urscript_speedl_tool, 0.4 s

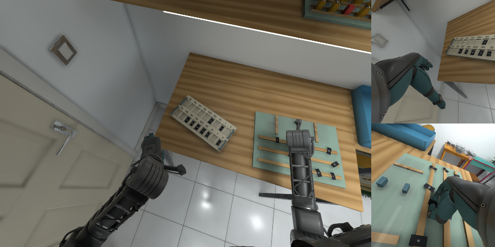R 541 744 192, 5 97 23, 91 5 -41, 3, tips 18 33 107, 19 57 108, 7 44 67, -10 41 60. L -101 577 129, 0 100 0, 27 0 -96, 96, tips 15 12 123, 21 -106 124, 4 -106 125, -13 -107 122. Base. Head -15 66. Camera 756, 0 92 40, 100 0 0

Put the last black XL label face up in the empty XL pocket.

speedl(in_tool([0.015, -0.074, -0.095, 0.07, -0.11, -0.49]), a=5) # right
rq_move(255) # right
set_thumb([0.003, 0.003, -0.002]) # right
set_index([0.000, 0.000, 0.000]) # right
set_middle([0.000, 0.003, -0.009]) # right
set_ring([0.000, 0.005, -0.007]) # right
speedl(in_tool([0.000, 0.000, 0.000, 0.00, 0.00, 0.00]), a=5) # left
rq_move(0) # left
set_thumb([0.000, 0.000, 0.000]) # left
set_index([0.000, 0.000, 0.000]) # left
set_middle([0.000, 0.000, 0.000]) # left
set_ring([0.000, 0.000, 0.000]) # left
set_base([0.000, 0.000, 0.000])
set_head([0.00, 0.00])
